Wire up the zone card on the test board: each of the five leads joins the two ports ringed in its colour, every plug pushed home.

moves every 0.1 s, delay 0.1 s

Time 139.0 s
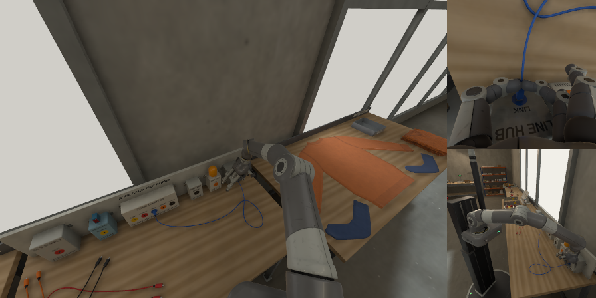C539 R522712427479598494417479449000t500488657i530595677m500509660r470595677e556601345

R491500509
R491499509
R490500509
R489502508
R490503508
R491504509
R493503510
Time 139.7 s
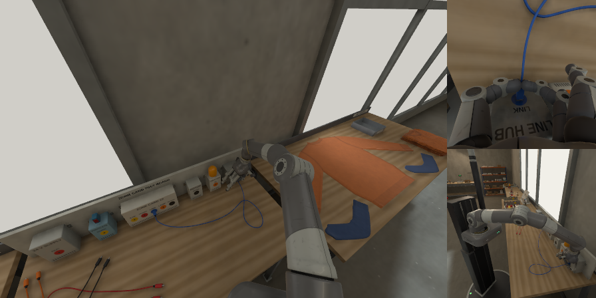C539 R522712427479598494417479449000t500487657i530595677m500509660r470595677e556601345

R494501510
R492501510
R491501509
hold
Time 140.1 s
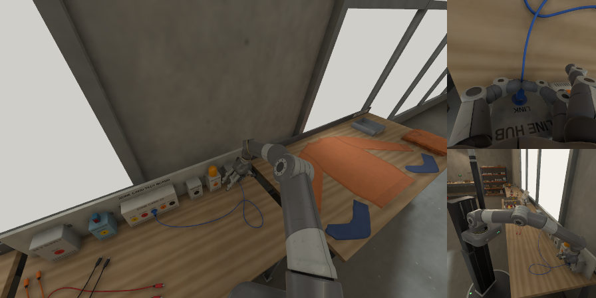C539 R522712427479598494417479449000t500488657i530595677m500510659r470595677e556602345

hold
R491500509
hold
R490501509
R489503508
R490504508
R491505509
R493504510
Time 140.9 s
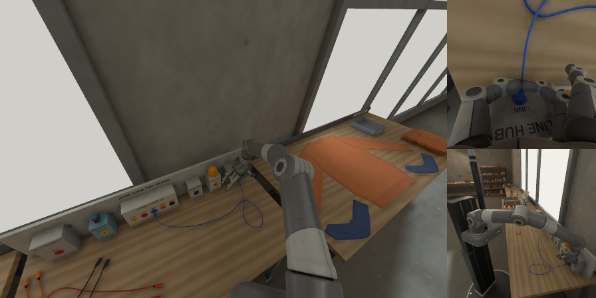C539 R522712427479598494417479449000t500487657i530595677m500510659r470595677e556601345

R493502510
R492502510
R491502509
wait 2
R493501510
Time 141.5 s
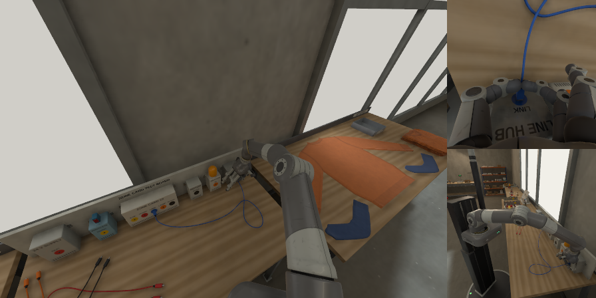C539 R522712427479598494417479449000t500488657i530595677m500510659r470595677e556602345

R494501511
hold
hold
hold
R493501512
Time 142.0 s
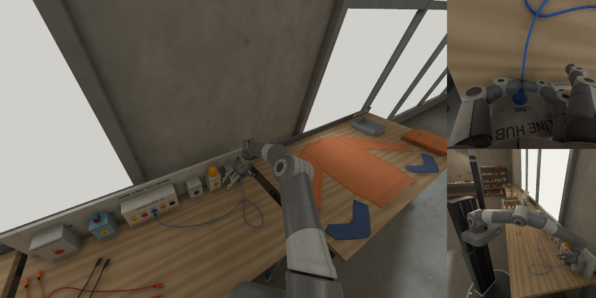C539 R522712427479598494417479449000t500488657i530595677m500510659r470595677e556602345

hold
R493501512
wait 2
R492502512
R492503512
R492505511
hold
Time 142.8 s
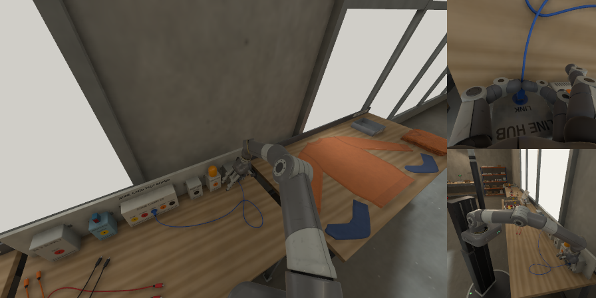C539 R522712428479598494417479449000t500488657i530595677m500510659r470595677e556603346

R492505511
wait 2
R492502511
R493499511
R492497511
R492496511
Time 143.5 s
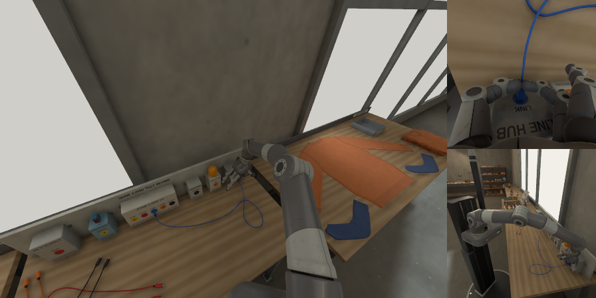C539 R522711427479598494417479449000t500488657i530595677m500510659r470595677e556602345

hold
hold
R493499510
R494500511
hold
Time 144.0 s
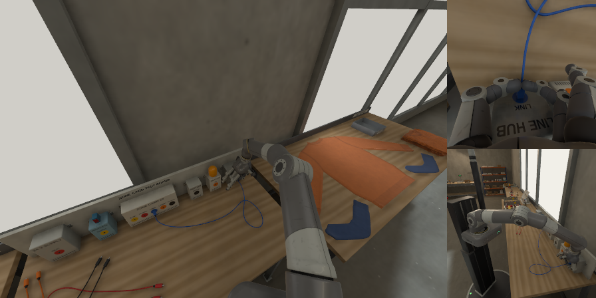C539 R522711428479598494417479448000t500488657i530595677m500510660r470594677e555602345

hold
R497500506
R499500501r500500499
R500500501t500504497i500508496m500489495r500508496
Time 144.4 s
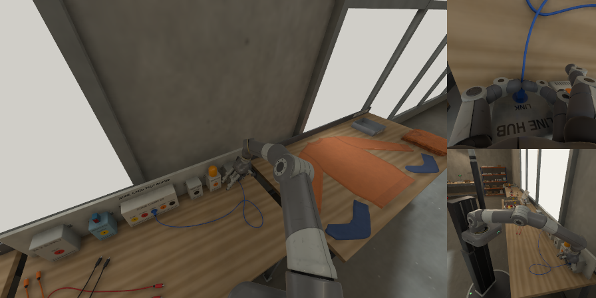C539 R523711427479598494417479448000t500488658i530595677m500510660r470594677e556602345

Rt500497499i500517491m500500498r500519490
R499501501t500492501i500527482m500508500r500521488
R500501502t500491501m500510501r500516489
R500500501t500491501i500513490m500510502r500511491
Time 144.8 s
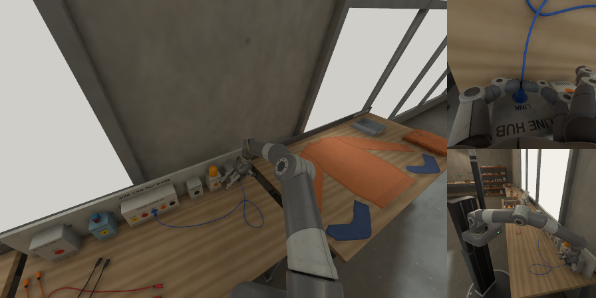C539 R523711427479598494417479448006t500484658i530615665m500513659r470613667e557601344

Ri500507495r500510492
Rt500498500m500501500
R501499500t500501500
R502493499r500501499
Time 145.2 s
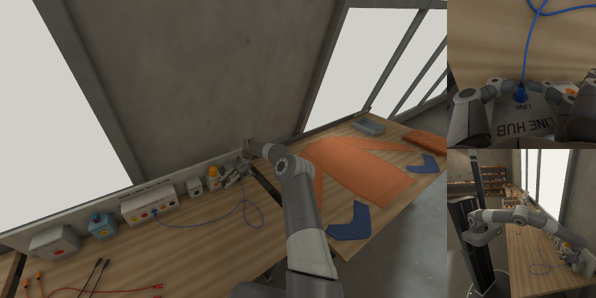C539 R523711427479598494417479448019t500477658i530624657m500520660r470624657e557601344

R504485498
R505482492
R506482486500501500500
R504481477500504499500r500502498
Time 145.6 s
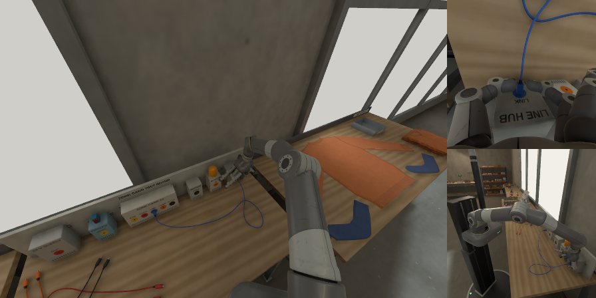C539 R525705424479598494417479448017t500479658i530624658m500520660r470623659e559596342

R500479468499508498500
R496479461499511498500
R493481457500512498500
R492483456499512498500r500503497
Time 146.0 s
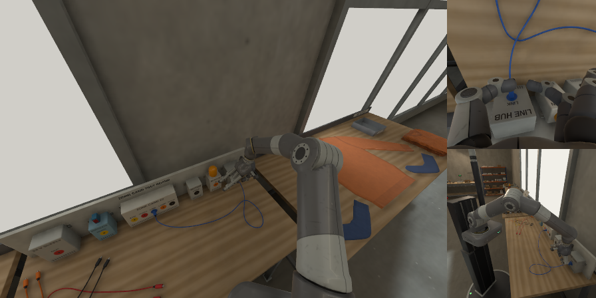C539 R524696410481598497410482460017t500479658i530624658m500520660r470623659e562577334

R491483455499512498500
R490484455499512498500
R489485455498512498500
R488485455498511498500
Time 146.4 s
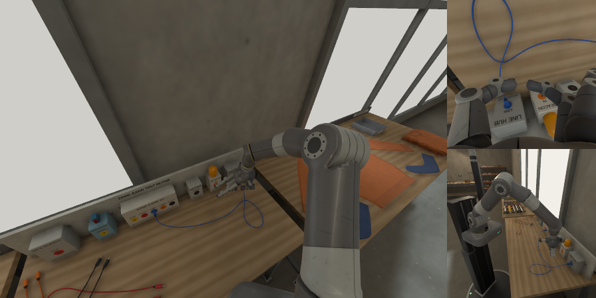C539 R520689390484599501404485478017t500479658i530624658m500520660r470622659e560558321

R488485456499511498500
R488486456499512498500
R488486455498512498500
R488486455498512498500
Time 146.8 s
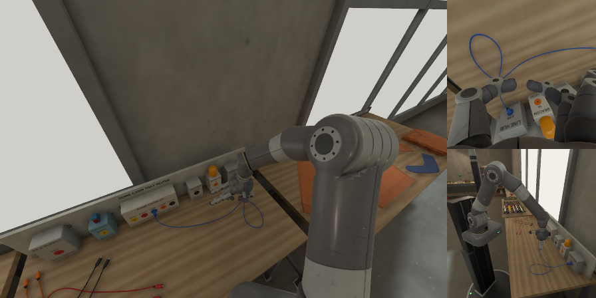C539 R515682370488599503401488496017t500479658i530624658m500520660r470622659e553545307

R488486456498513498500
R489488459498512498500
R490489463498511498500
R491491469498509499500
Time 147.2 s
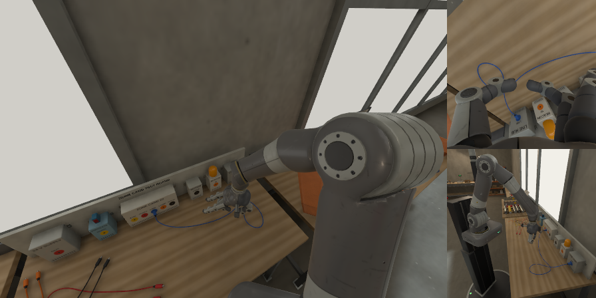C539 R510676351491600503402491515017t500479658i530624658m500520660r470622659e546535292

R493493476498507499500
R496496486
R499499496499501500500
hold
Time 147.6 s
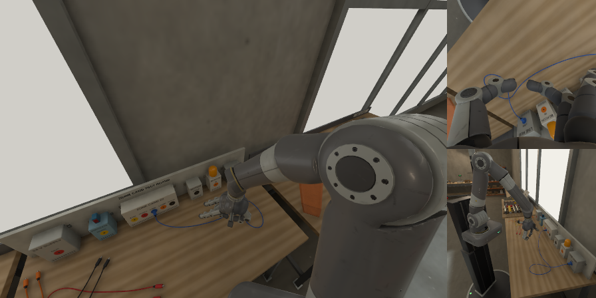C539 R507674342493600502403492524017t500479658i530624658m500520660r470622659e543531282

hold
B500500500
B495500500
B486500500
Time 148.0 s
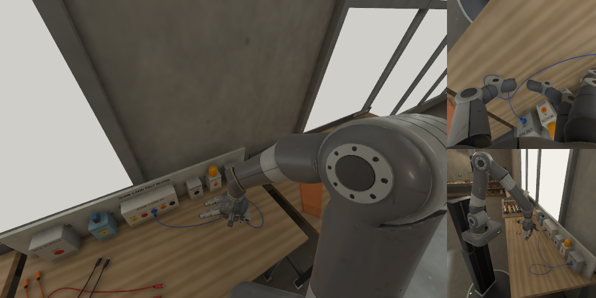C539 R507674342493600502403492525017t500479658i530624658m500520660r470622659e543531283

B476500495
B466501489
B457501487
B450502488
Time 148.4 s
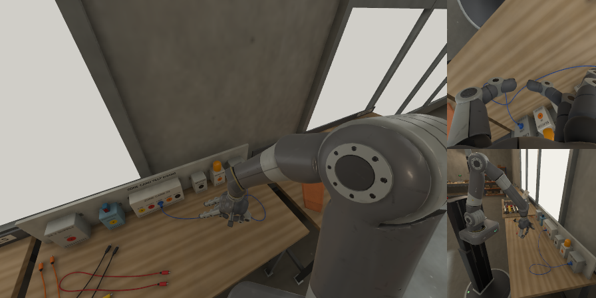C539 R507674342493600502403492524017t500479658i530624658m500520660r470622659e543531285

B444502489
B439503492
B436503493
B434503496
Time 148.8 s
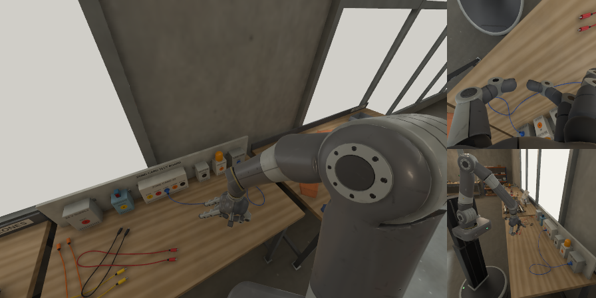C539 R507674342493600502403492524017t500479658i530624658m500520660r470622659e544531286

B433503498
B435502500
B438502502
B443502502
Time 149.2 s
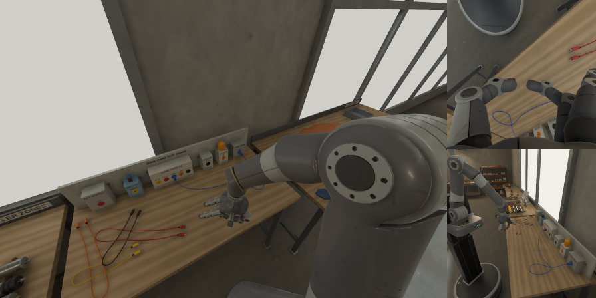C539 R507674342493600502403492524017t500479658i530624658m500520660r470622659e544531286

B449502503
B457502504
B465502504
B474502504
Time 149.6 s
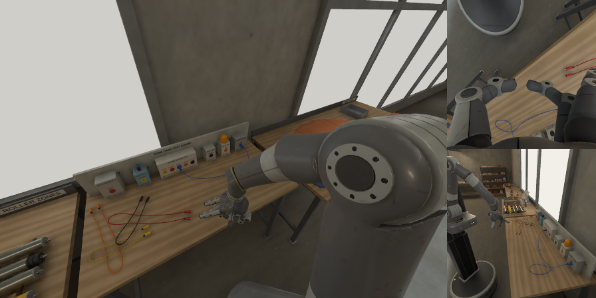C539 R507674343493600502403492524017t500479658i530624658m500520660r470622659e544531285

B484502505
B494502505
B500502507
B502502514
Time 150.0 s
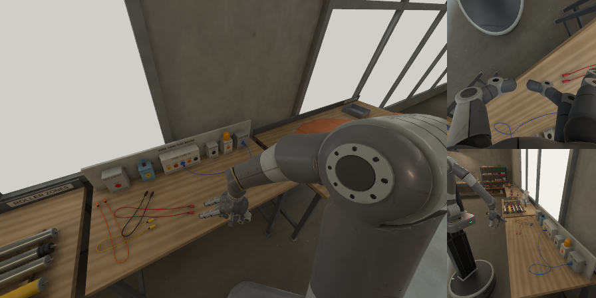C539 R507674342493600502403492524017t500479658i530624658m500520660r470622659e543531283

B502502524
B503502535
R499500500 B505502546
R499500500 B506502555
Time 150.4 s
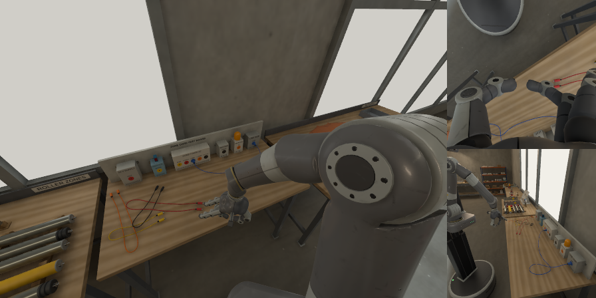C539 R507674342492600502403492524017t500479658i530624658m500520660r470622659e544531283

R499500500 B506502560
B506502566
B506502571
B506502574
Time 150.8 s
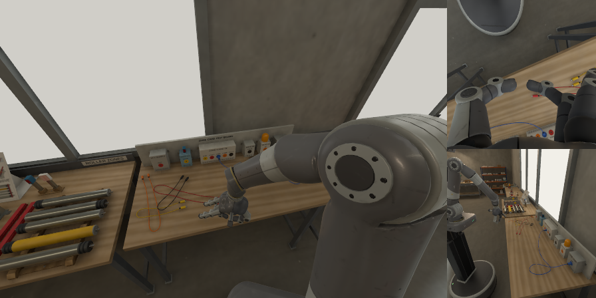C539 R507674342493600502403492524017t500479658i530624658m500520660r470622659e544531282

B506502575
B506502574
B506502571
B505502567
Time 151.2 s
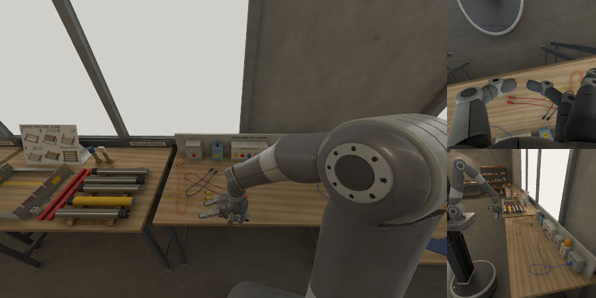C539 R507674342493600502403492524017t500479658i530624658m500520660r470622659e544531282

B504502561
B504502555
B503502546
B502502536
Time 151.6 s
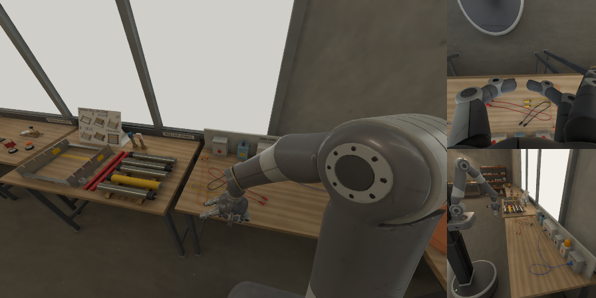C539 R507674342493600502403493524017t500479658i530624658m500520660r470622659e544531282

B501502526
B500502516
R502500500 B502502506
B509502502
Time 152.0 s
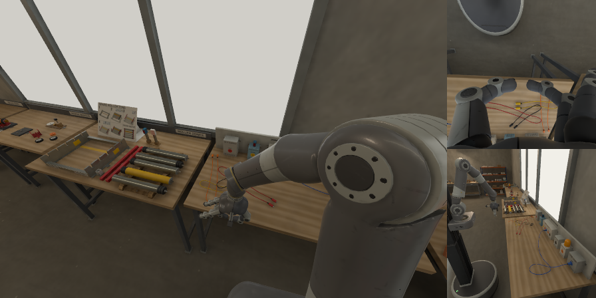C539 R507674342493600502403493524017t500479658i530624658m500520660r470622659e543531283

B520502499
B531502493
B541501488
B550501486
